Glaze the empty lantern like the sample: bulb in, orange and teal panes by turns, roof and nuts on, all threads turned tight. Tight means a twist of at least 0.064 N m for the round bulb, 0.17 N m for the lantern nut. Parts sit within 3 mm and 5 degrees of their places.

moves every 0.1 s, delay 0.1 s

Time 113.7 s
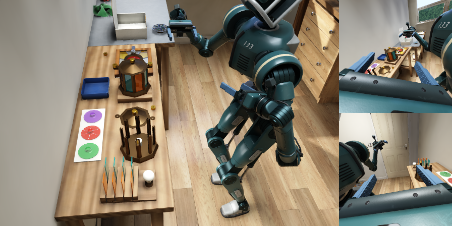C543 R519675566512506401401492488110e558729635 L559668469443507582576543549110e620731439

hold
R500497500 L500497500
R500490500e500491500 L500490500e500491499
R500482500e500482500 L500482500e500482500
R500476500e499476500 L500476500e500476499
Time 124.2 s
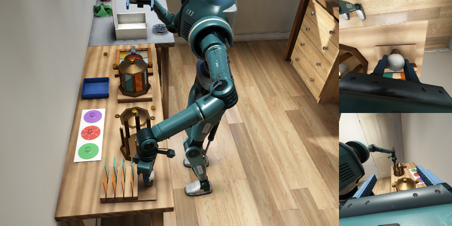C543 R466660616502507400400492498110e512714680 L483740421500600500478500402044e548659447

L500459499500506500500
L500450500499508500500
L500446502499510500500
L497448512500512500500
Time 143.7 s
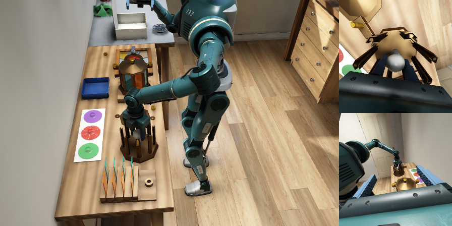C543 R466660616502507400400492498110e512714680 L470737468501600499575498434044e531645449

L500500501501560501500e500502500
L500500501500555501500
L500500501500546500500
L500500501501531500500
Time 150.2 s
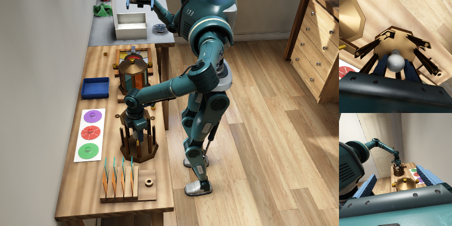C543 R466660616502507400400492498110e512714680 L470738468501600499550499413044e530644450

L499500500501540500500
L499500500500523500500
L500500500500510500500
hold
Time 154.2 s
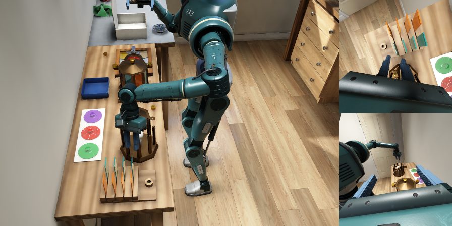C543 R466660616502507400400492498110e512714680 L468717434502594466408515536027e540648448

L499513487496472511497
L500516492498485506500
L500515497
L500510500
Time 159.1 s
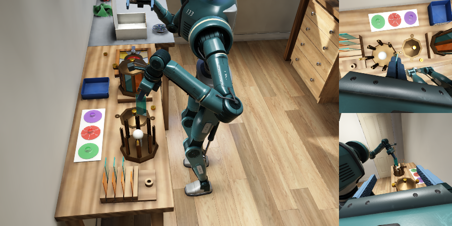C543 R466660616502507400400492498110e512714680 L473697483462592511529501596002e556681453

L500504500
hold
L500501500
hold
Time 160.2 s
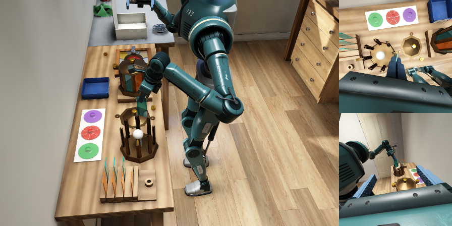C543 R466660616502507400400492498110e512714680 L473700485463592511529500596002e556682453

L500510500
L501514500e507504503
L501521500
L500529499
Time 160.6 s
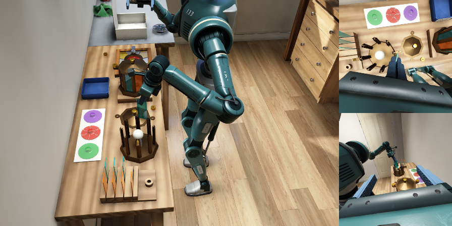C543 R466659616502507400400492498110e512714680 L473704485464593511528500596002e558683454

L500535500
L500536499
L501534499
L501530500
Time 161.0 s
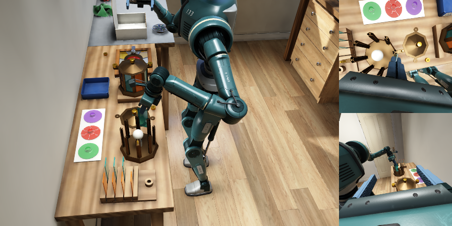C543 R466660616502507400400492498110e512714680 L473718485464593511529500596002e562687457

L501521500
L501513499
L501508499
L501506499
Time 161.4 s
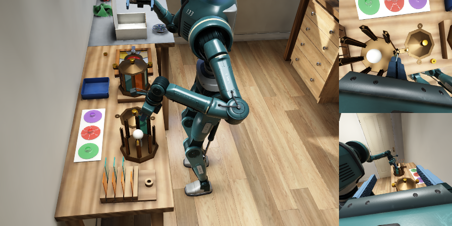C543 R466660616502507400400492498110e512714680 L473728485464593511529500596002e565690459

hold
hold
hold
L501499499500500500518
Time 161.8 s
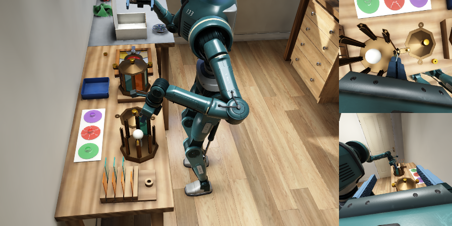C543 R466660616502506400400492498110e512714680 L473729485464593511529500596002e565691459

hold
hold
hold
hold
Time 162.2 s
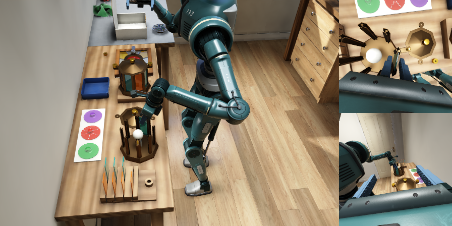C543 R466659616502507400400492498110e512714680 L474729484464593511529500596020e566691459

hold
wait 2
L500489500
L500478499500498500500
L499470489500492500500
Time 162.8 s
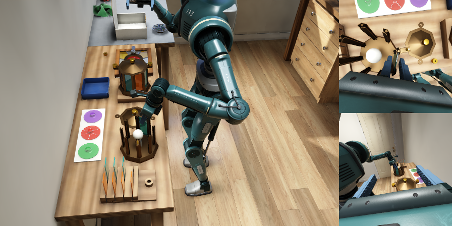C543 R466660616502507400400492498110e512714680 L474729485464593511529500596020e565690459

L497471477500483500500
L495482460500471500500
L494493447499462500500
L495500440499457500500
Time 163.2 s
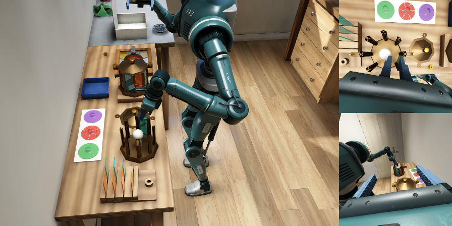C543 R466660616502506400400492498110e512714680 L472717475462592502505500600020e563689458

L495500439499457500500
L496500439499456500500
L497500440499456500500
L497500441499457501500
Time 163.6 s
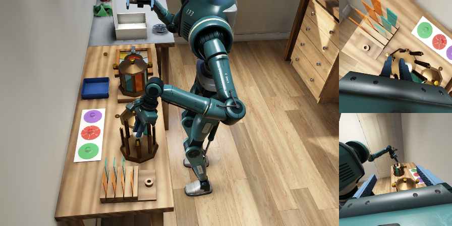C543 R466659616502507400400492498110e512714680 L470717450468592479446501584020e560688456

L497500441499457501500
L497501442499456501500
L498502444499457501500
L499506452499463501500
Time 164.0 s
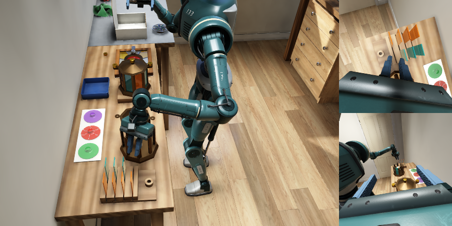C543 R466659616502507400400492498110e512714680 L469717426487592463406501535020e550682452

L500510463499471501500
L500514479499484501500
L499515492
L500510499
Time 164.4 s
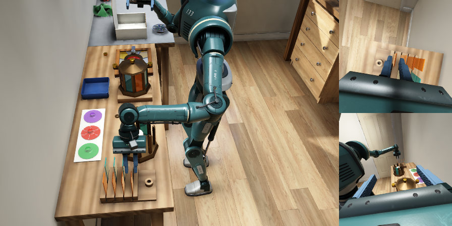C543 R466660616502507400400492498110e512714680 L469720410502591459400500494020e540679451

hold
hold
L499500500500500500500
hold
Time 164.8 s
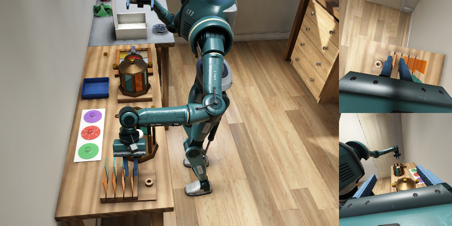C543 R466660616502507400400492498110e512714680 L469723410502591459400500494020e540680452

L500500500
hold
hold
L498509501
L497519502
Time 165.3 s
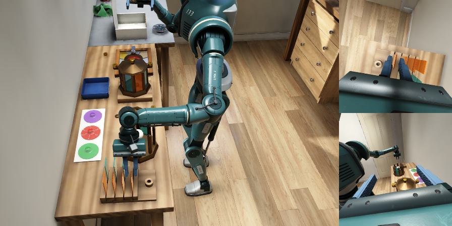C543 R466660616502507400400492498110e512714680 L469723410502591459400500494020e540680452

L498522501
L500518499
L501511499
hold
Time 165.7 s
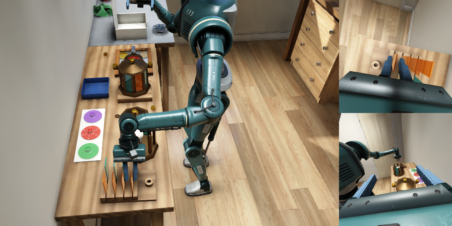C543 R466660616502507400400492498110e512714680 L468730410502591459400500494020e540683453

hold
L500500500500500500496
hold
hold
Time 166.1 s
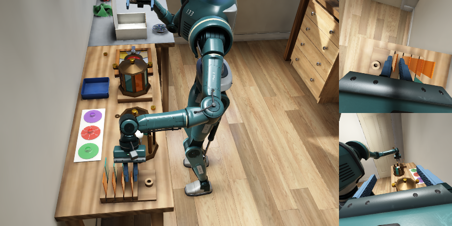C543 R466660616502507400400492498110e512714680 L468731410502591459400500494016e540684453

L500500500500500500496
hold
L500499500500500500497
hold
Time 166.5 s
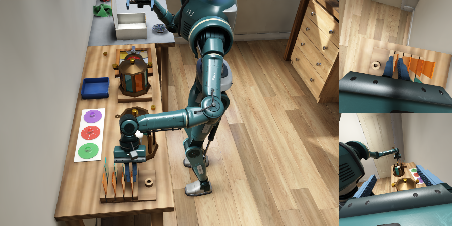C543 R466660616502507400400492498110e512714680 L468731410502591459400500494008e540684453

L499500500500500500497
hold
L500500500500500500497
hold
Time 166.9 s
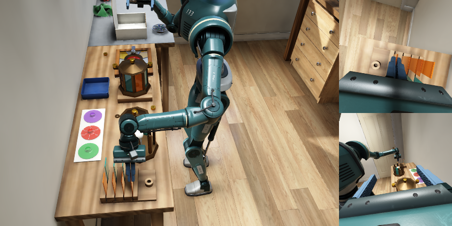C543 R466659616502507400400492498110e512714680 L468731410503591459400500494002e539684453

hold
L500500500500500500506
hold
hold
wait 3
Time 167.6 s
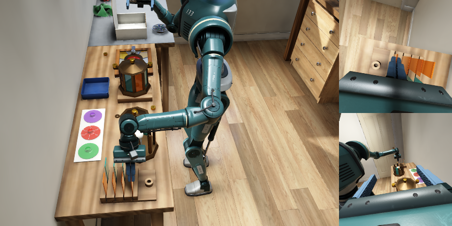C543 R466660616502507400400492498110e512714680 L468731410503591459400500494002e540683453

hold
L499490500
L499478500
L499465500500503500500e501488496
L499458501500506501500
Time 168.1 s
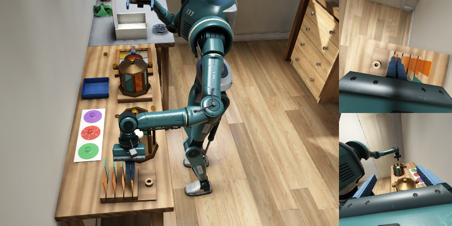C543 R466660616502507400400492498110e512714680 L468727410503591459400500494002e539682453

L499452501500510501500
L499449503500512500500
L497450513500516499500
L496457526500519499500e508488497
